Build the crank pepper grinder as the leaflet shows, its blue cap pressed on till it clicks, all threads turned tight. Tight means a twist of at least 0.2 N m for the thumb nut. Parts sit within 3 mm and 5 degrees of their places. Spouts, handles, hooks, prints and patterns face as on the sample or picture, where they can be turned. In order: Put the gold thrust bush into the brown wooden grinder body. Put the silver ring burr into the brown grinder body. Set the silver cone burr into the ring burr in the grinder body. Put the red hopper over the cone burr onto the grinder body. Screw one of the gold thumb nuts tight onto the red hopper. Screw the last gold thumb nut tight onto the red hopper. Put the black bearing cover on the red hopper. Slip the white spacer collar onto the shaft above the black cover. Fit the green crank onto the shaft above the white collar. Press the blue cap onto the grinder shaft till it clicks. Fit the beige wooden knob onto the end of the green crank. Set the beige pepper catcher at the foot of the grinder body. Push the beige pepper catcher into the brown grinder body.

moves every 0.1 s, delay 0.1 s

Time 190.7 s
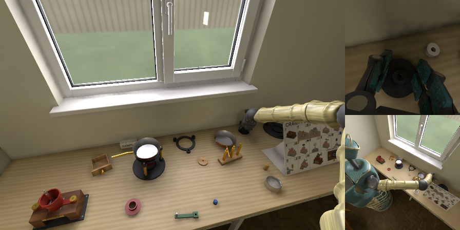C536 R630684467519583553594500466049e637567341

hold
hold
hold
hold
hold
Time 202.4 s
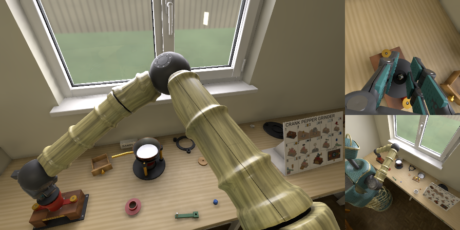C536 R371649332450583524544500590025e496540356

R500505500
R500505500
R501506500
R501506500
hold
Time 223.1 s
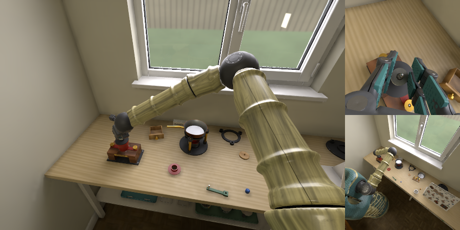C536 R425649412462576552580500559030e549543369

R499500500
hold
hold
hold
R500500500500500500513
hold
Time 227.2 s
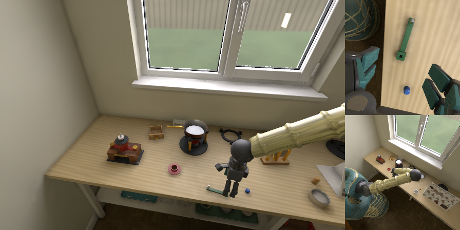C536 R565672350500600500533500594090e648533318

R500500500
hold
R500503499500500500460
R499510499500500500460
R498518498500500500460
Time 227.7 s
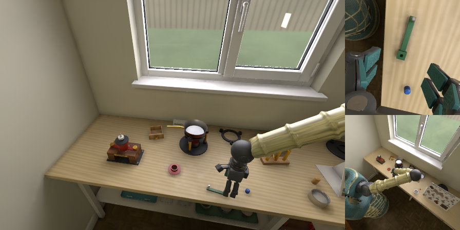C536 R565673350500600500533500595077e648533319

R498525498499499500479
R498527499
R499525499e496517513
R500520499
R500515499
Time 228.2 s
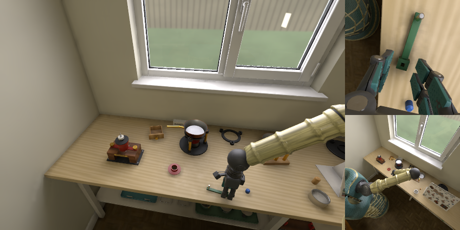C536 R564686349500600499532501595044e644540326

R499509500
R499504500
hold
hold
R500499500500500500469
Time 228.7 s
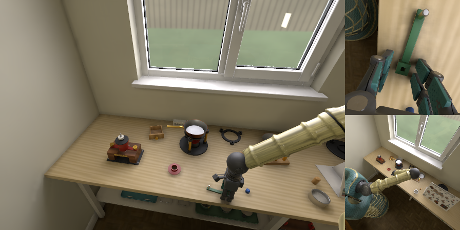C536 R564689349500600499532500595044e643543329

hold
hold
R499500499
hold
hold
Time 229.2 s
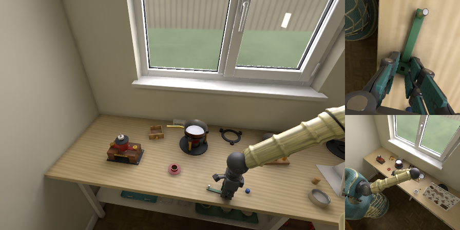C536 R564689349500600499532500595022e643543329

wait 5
R499500499
hold
hold
hold
R499490501500501500500
R496479502500503500500
R487472507500507500500
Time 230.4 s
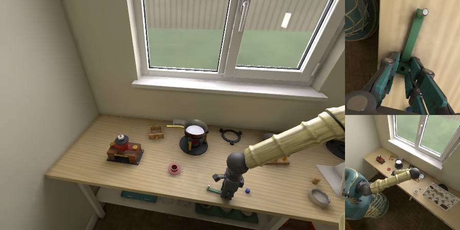C536 R564688349500600499532501595022e643542328

R476470514500511500500
R465470522500515499500
R457473526500519500500
R453476527500523500500
R454478527501525501500
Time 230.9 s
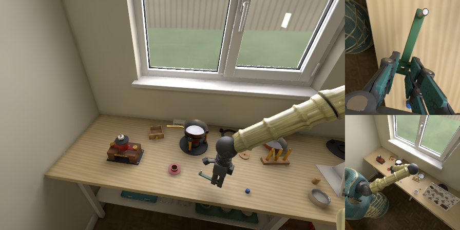C536 R550672358501600499554500584022e634533333

R455480526501526501500
R457483524500526501500e467493520
R459484523500526500500e467494519
R461485522501526500500e466493517
R463486521501526501500e467491514
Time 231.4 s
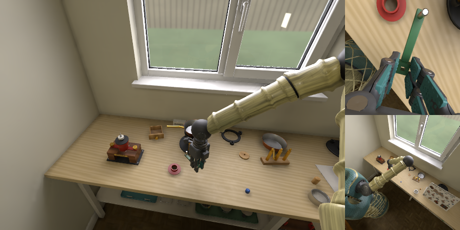C536 R527662372501600499587500550022e614527346

R463487520501527501500e469491512
R464487519501527500500e467492512
R464488518500526500500e466492511
R465488518500526501500
R465488517501526501500
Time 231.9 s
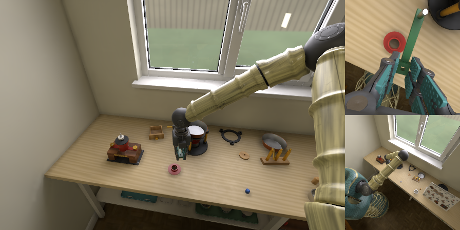C536 R507656383501600499600499502022e595523353

R465487516501526500500
R464487516500526500500
R463487515500526500500
R463487514501527500500
R464487514501527500500
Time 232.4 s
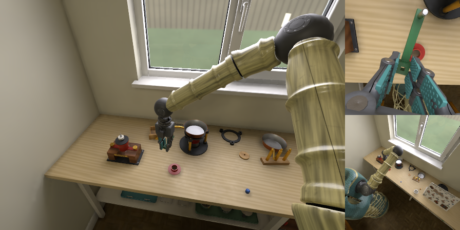C536 R488649392501600499589499454022e576519357

R463486513501526500500
R461486512500526500500
R459485511500526501500
R458485510501526501500
R456484508501526500500
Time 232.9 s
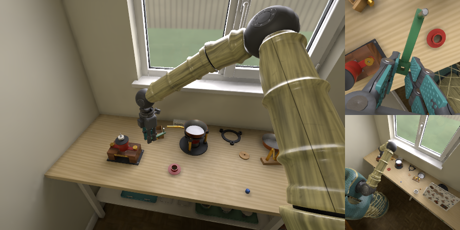C536 R467642399500600499555499417022e556515357

R452485507501526500500
R449487507500526500500
R446492509500525500500
R445497510501524500500
R450503510501520500500
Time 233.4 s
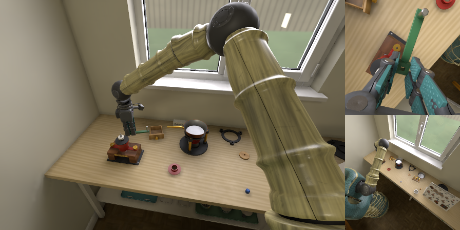C536 R441635404500600499510499400022e531514355

R458506510501515501500
R469507509501511501500
R479507507501507500500
R490504504500503500500
hold
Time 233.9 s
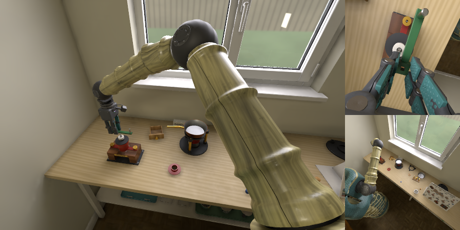C536 R420637409500600500483500402022e510522354

hold
R501499500
hold
hold
R501500500
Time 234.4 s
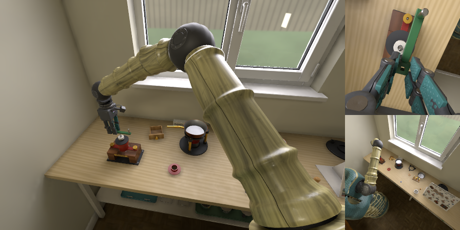C536 R420638409500600499482499402022e510523355

R504500501
R505501502
R505502502
R505502501501500500500
R505501501
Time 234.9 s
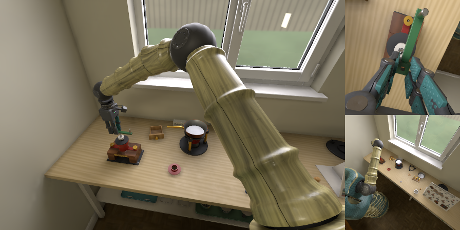C536 R421639410500600499482499402022e511523355

R505501501
R506502501
R506502502
R505502502
R504503501
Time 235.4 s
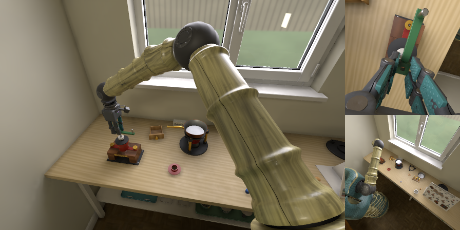C536 R424640411500600500482500402022e513523355

R503504500
R501505500500499500500
R500505500
R500505500
R500505500
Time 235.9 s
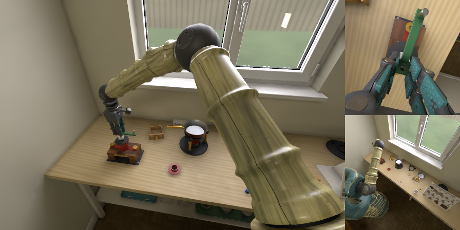C536 R425642411500600500483500401022e514524356

R500506500
R500506500
R500506500
R500505499
R500505499
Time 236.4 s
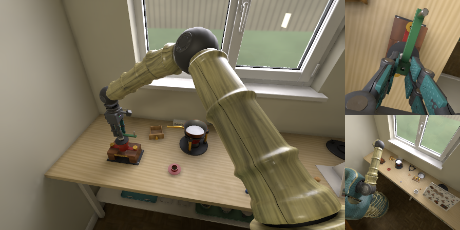C536 R426645411500600500483500401022e513526357

R500505500
R500505500
R499505500
R499505499
R500499500
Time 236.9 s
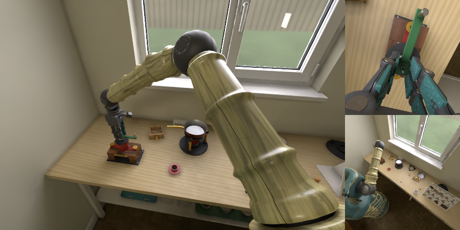C536 R426648411500600500483500401022e513528357

hold
R500500500
hold
hold
hold
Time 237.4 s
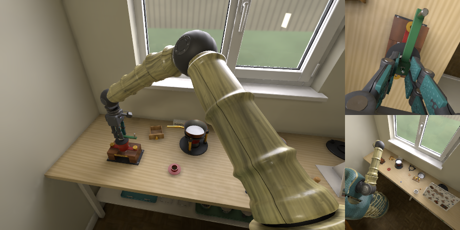C536 R426648411500600500483500401022e513528357

R499500500500500500512
hold
hold
hold
hold
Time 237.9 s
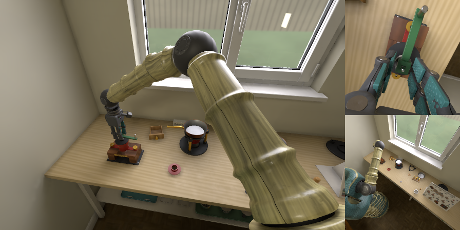C536 R425648411500600500483500401034e513528357

R500492499
R500482499
R504470499
R510464497500499499500
R526467492500497499500
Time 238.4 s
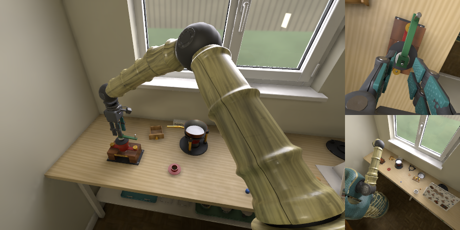C536 R427639411500600501483501401034e515523356

R543477486499495498500
R555486484499493498500
R558493483499493498540
R558499482499492497540
R559502482500491496535
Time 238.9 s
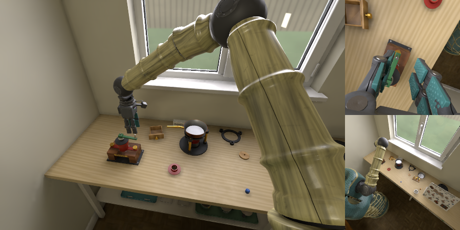C536 R451630403503600501494501400050e534508352

R558504482500491496500
R559505482499491496500
R559507483499490497500
R559509483500489496500
R558509483500489496500
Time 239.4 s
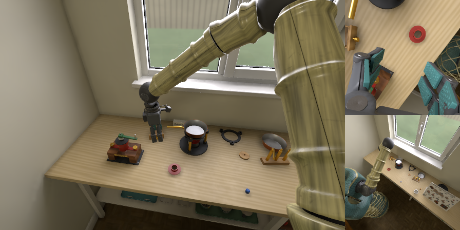C536 R483633394508600502512501401075e556499347

R557511482500489496500
R557513483500489496500
R558514483501489496500
R557516483501490496500
R555517483501490496500
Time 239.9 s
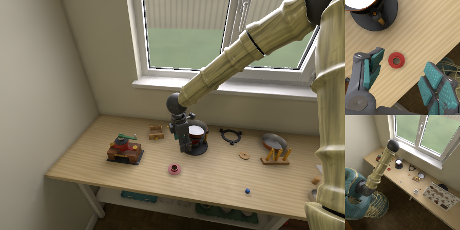C536 R514639384513599506532501405075e576495341

R554519484501490496500
R554521484501490496500
R554523484501491496500
R553525483502492496500
R551526483502492496500
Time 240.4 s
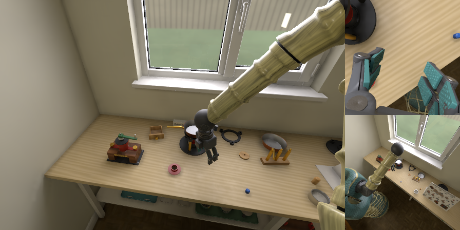C536 R543651375518598511549501413075e590494336

R550527483501492497500
R550527482501493497500
R551527480502494497500
R550525479502495497500
R549523478502497497500
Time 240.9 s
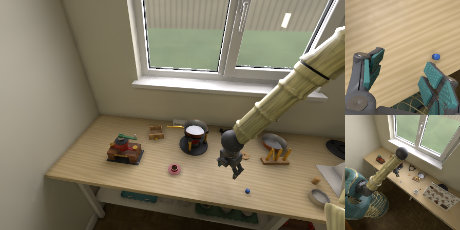C536 R570665365520597516560501420075e602500334

R546520478501498498500
R540516479501499498500
R532511483
R523507487
R512504492500500499500
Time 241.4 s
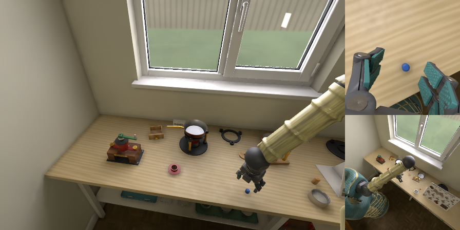C536 R591675355522596519562501422075e623509327

R504501497
hold
hold
R501507502500500500467
R503515503
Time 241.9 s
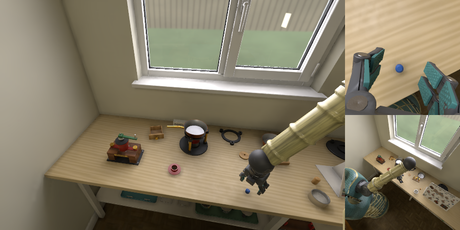C536 R594675353523596519563500422075e627510325

R504521504
R503522504
R501518502e503518510
R500512499500500499500e501512508
R500506499e501507504
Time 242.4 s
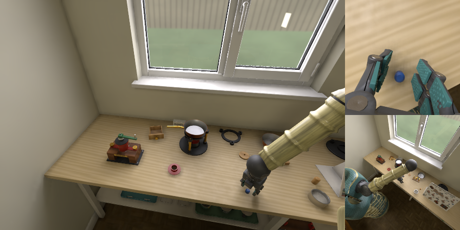C536 R595686355523596518563500422041e629520330

hold
hold
R499499500500500500469
hold
hold
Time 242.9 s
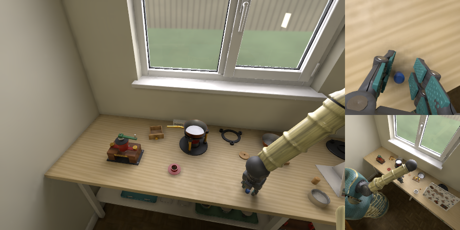C536 R596687355523595518562500422028e630522331

hold
hold
hold
R499489500
R497478502500499500500
R491470511500496500500
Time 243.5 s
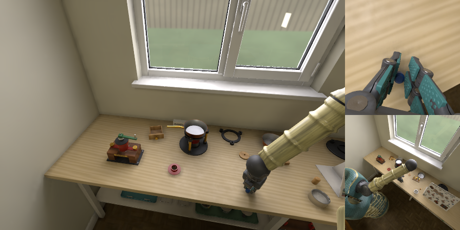C536 R595684355523596518563500422019e629520330

R483468521500493500500e466463501
R472470532500491500500
R464474538500489500500
R458478539500487500500
R454481537500486500500e442479515
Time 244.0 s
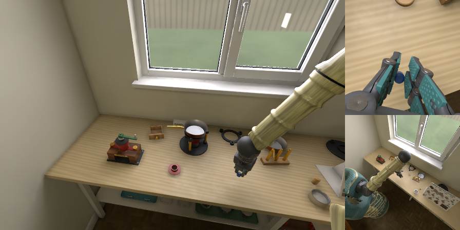C536 R583669370520596522574500433019e611503332

R451482534500486500500
R449482530500485500500
R448482526500485500500
R447481523500484501500e451485502
R444481519500484501500e455486498
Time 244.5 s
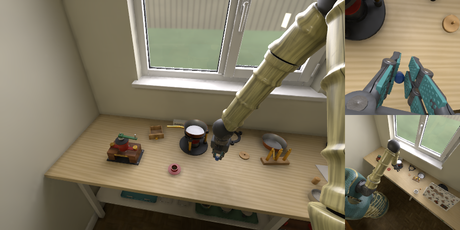C536 R556659387514596526590499456019e580493338

R443480516500484501500e463488496
R443480512500484500500e474491495
R444479511501483500500e485494496
R444480509500483501500e492498498
R443480509500484501500e497500501
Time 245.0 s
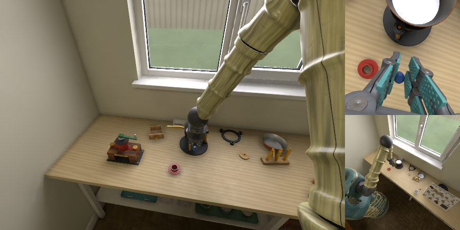C536 R525648395505595529599499485019e561487337

R442480507500484501500e499503503
R442480506500484501500
R442481505500484500500
R442482505500484500500
R441483505500485501500
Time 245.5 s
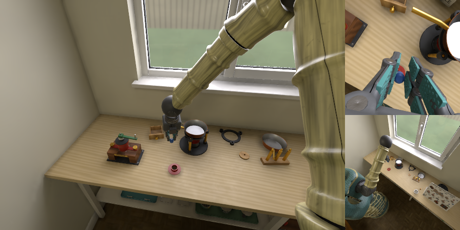C536 R494638398497596529599499515019e559489338

R441483505500486501500
R441485505500486501500
R440487505500486501500
R440490507501487501500e475516513
R440494510501488501500e471519514
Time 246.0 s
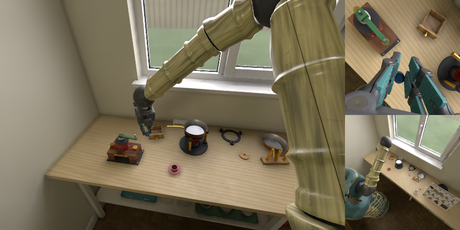C536 R462629401489596527591499540019e552496345

R440500513500489501500e469525517
R443507515500490501500
R452515517501492501500
R462519517501494501500
R472517513501495501500
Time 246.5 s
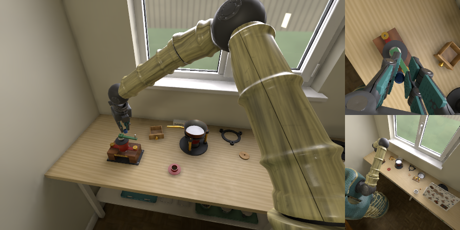C536 R432633409484596524582500557019e535510354

R481514509
R491508505501499500500
hold
hold
hold
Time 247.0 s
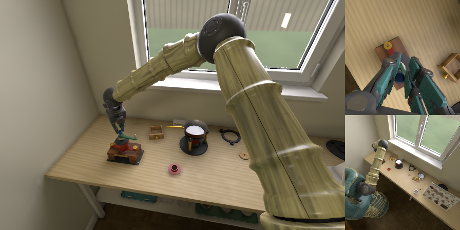C536 R425638413483596524580499560019e528519357

hold
hold
R499500501
R497500503
R496500504
R496502503499500501500
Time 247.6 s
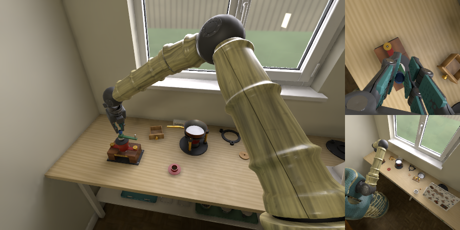C536 R425638414483596524580499560019e528519358

R497503503
R499504502
R499505501
R499506500
R500505499
